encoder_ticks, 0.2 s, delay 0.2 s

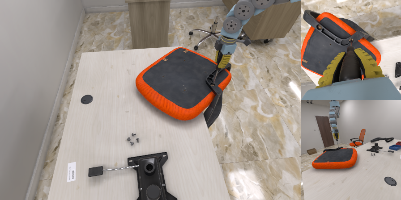R joints 2 32 2 -9 -1 -20 -40, 785 -68 243, -1 -1 -100, -55 83 0, 17. Torso joints 416. Base. Camera 772 720 854, 28 -56 -78, -90 -44 -2
2076,2417,2074,1943,2035,1818,1595,17,416,0,0,2048

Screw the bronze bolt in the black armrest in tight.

2007,2415,2126,1947,2026,1816,1898,4,415,0,0,2048
